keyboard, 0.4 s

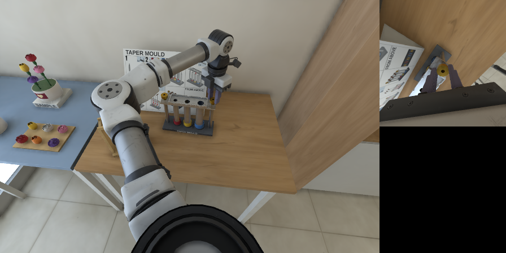R 98 476 551, 1 100 0, 64 -1 -77, 27. Base. Head 6 50. Camera 1455, 0 77 64, 100 0 0

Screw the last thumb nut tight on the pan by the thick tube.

> r1 s1 e47 x5
